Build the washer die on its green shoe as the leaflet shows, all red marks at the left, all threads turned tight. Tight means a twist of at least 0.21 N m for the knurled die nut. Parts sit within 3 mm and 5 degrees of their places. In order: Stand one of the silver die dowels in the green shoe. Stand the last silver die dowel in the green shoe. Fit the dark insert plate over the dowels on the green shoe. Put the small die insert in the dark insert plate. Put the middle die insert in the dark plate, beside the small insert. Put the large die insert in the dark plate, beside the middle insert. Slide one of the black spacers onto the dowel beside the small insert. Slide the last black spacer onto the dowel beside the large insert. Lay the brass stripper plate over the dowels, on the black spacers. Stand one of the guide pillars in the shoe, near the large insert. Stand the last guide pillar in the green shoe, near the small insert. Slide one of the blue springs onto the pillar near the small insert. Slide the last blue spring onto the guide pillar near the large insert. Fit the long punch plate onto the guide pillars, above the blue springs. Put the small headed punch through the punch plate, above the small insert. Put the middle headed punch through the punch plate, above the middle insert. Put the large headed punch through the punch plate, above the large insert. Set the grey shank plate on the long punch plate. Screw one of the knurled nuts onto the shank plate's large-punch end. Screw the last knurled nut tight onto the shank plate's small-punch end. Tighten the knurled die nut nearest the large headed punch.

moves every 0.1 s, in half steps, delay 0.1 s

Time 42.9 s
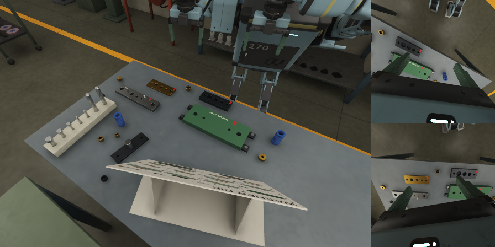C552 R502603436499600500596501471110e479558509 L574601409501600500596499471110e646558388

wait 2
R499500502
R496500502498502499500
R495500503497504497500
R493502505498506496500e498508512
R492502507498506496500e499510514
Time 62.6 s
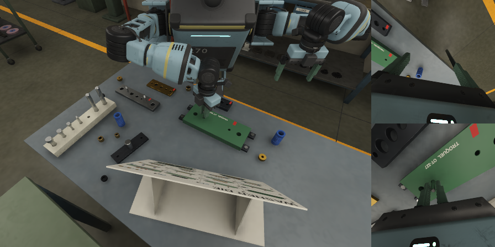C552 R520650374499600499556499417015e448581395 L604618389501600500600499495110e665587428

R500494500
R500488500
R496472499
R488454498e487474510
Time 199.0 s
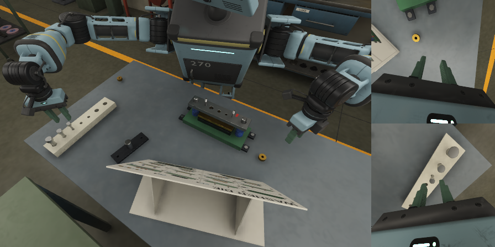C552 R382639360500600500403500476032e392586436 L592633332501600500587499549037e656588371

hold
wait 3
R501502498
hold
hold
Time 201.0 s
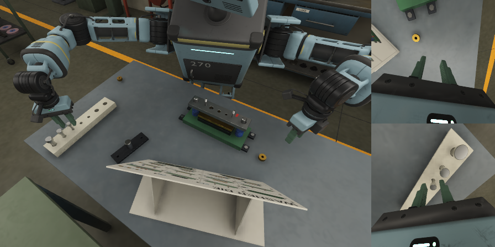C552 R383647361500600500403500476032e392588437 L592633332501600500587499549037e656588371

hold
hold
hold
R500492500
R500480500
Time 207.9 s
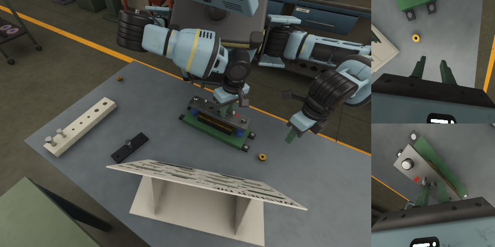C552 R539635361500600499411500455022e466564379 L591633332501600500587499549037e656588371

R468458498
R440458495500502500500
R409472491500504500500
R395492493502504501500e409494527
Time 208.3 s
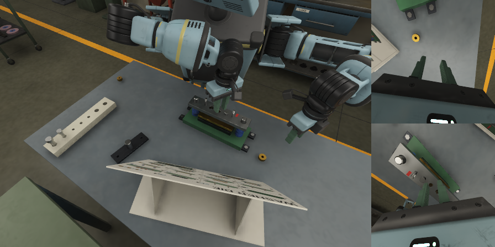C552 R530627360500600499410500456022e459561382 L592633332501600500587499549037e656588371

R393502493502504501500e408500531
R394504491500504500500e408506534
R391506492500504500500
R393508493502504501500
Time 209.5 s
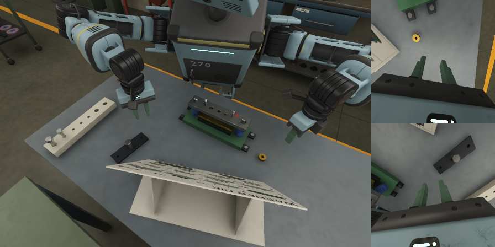C552 R458630356500600500407500464029e407570411 L591633332501600500587499549037e656588371

R393508493499504502500
R394506491500504500504e471518546
R392506490500504500500
R394506491500504503500
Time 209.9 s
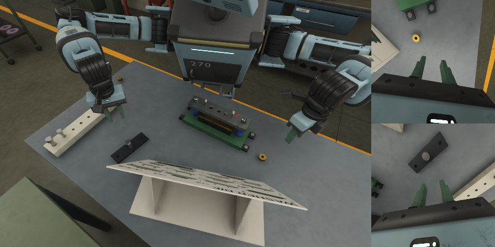C552 R434632355500600499406500467033e399576422 L591633332501600500587499549037e656588371

R394506491500504503500
R392506490500504500504
R394506491500504500500
R394508491499504502500e494506513
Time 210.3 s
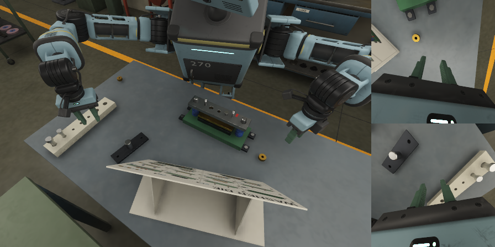C552 R410633354500600500405500470037e395581428 L591633332501600500587499549037e656588371

R394506491499504502500
R397506491499504502500
R408510493500504500500
R425512494
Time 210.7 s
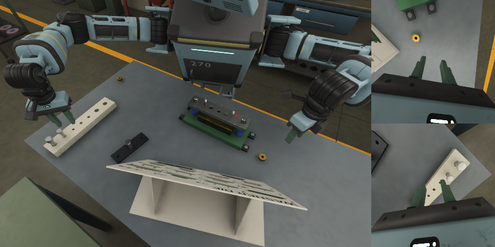C552 R387635353500600500404500473037e395583429 L591633332501600500587499549037e656588371

R447510493499502502500
R468510495
R485510496
R496508499
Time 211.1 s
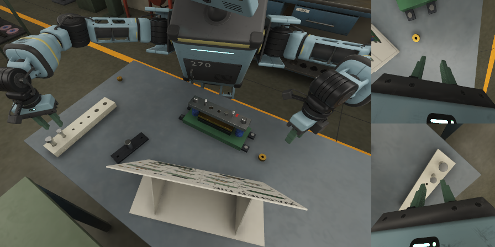C552 R377638352500600499403500474037e395585427 L591633332501600500587499549037e656588371

R500504500
R500502500
hold
hold
R502510501
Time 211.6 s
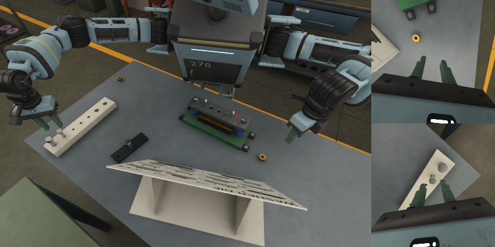C552 R376638352500600499403500474037e395585427 L591633332501600500587499549037e656588371

R502520501
R502528501
R502530501
R502528501501500498500
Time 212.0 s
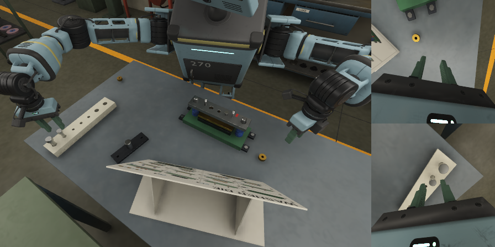C552 R377642352500600499403499474037e395586427 L591633332501600500587499549037e656588371

R500520500
R500512500
R500506500
hold
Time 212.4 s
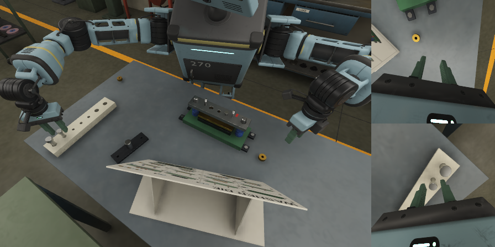C552 R377647352500600500403500474037e395588427 L591633332501600500587499549037e656588371

hold
R500500500500500500464
hold
hold
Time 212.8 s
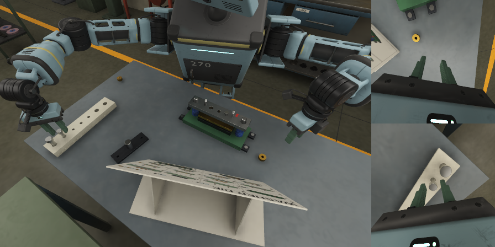C552 R377647352500600500403500474028e395588427 L591633332501600500587499549037e656588371

hold
R500498500
R500492500
R500480500e503484500
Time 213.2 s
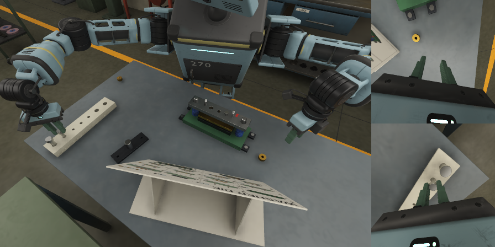C552 R377647352500600500403500474019e395588427 L591633332501600500587499549037e656588371

R503460500
R507440501
R527424501502496501500
R550420505502494501500
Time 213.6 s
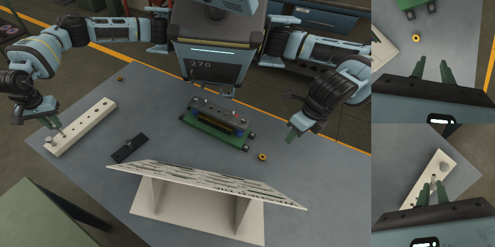C552 R378637352500600500403500474019e395584427 L591633332501600500587499549037e656588371

R573436508500494500500
R591456512500494500500
R601474512500494500500
R605484510501494498500e504484501
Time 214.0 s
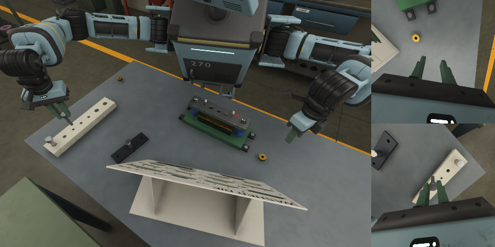C552 R395624354499600500405499469019e395580430 L591633332501600500587499549037e656588371

R608490510501494498500e508478496
R608490510501494498500
R606490512501494498500
R604490512501494498500
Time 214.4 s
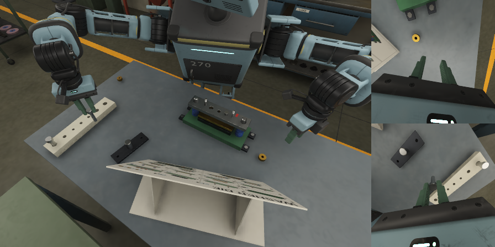C552 R419621356499600500406499465019e397576429 L592633332501600501587499549037e656588371

R605490510500494500500
R606490512498494499500e522476469
R606490512500494497500e528470466
R605490510501494498500e533472460
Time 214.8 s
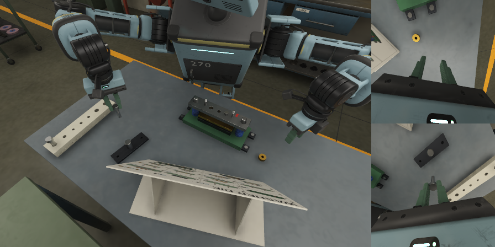C552 R442619358499600500408499460019e400572423 L591633332501600500587499549037e656588371

R605490510501494498500e538472456
R606490512500494500500e540480450
R606488512500494500500e543486447
R605492510501494498500
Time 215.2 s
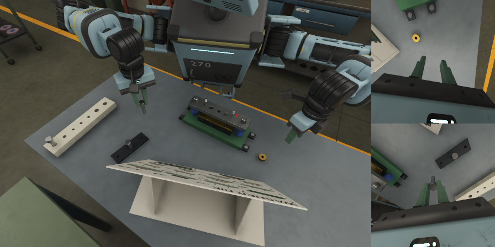C552 R466617360499600500410499456019e409566413 L591633332501600500587499549037e656588371

R605490510500494497500
R605490510498494499500
R605490510500494500500
R605490510500494500500e576474456
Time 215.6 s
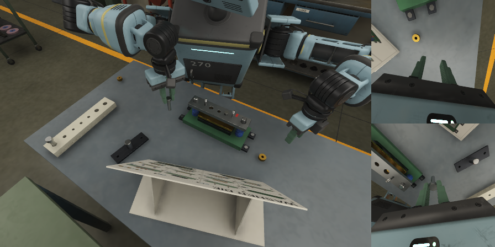C552 R489615361500600500412499452019e421561401 L591633332501600500587499549037e656588371

R605490510500494500500e580474462
R605490510500494500500e585476465
R605494510501494498500e584482470
R602498511500494497500
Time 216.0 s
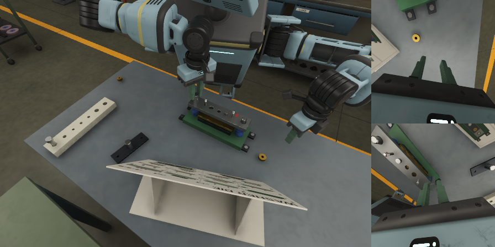C552 R512613363499600500415499448019e439556392 L591633332501600500587499549037e656588371

R592510510498494499500
R576524508500494500500
R547532505
R523532503498498499500
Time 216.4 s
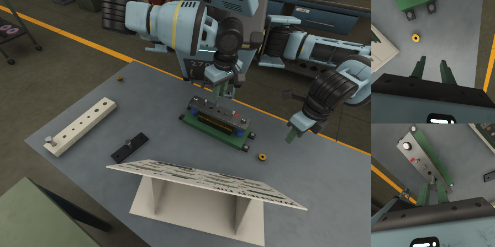C552 R531616365499600500417500444019e457555386 L592633332501600500587499549037e656588371

R507524501
R503514500
R500506500
R500504500
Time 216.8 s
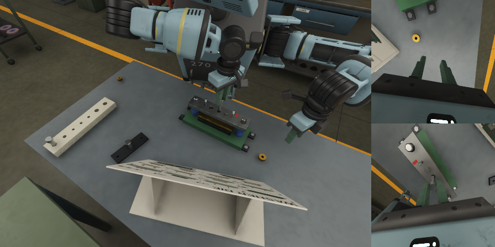C552 R533621365500600500417500444019e460557384 L591633332501600500587499549037e656588371

hold
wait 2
R497502500
R497504500
R500506500
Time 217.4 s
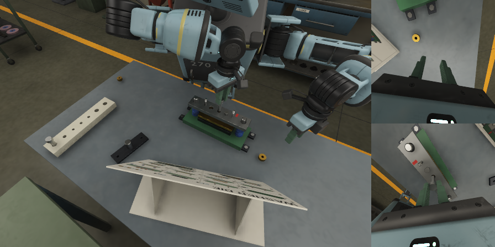C552 R533621365500600499417500444019e459558384 L591633332501600500587499549037e656588371

R500506500
R500508500
R500508500
R500512500
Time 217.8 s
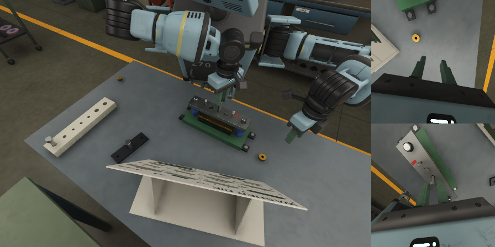C552 R533623365500600499417499444019e459558384 L591633332501600500587499549037e656588371

R500520500
R500526500
R499532502
R499532502
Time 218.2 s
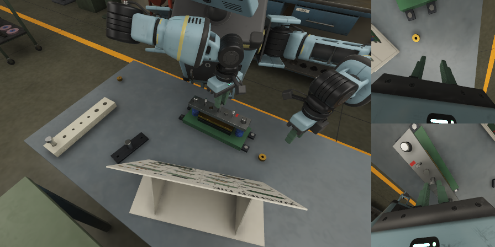C552 R533627365500600500417500444019e460560382 L591633332501600500587499549037e656588371

R500532500
R500528500
R499520502
R499510502
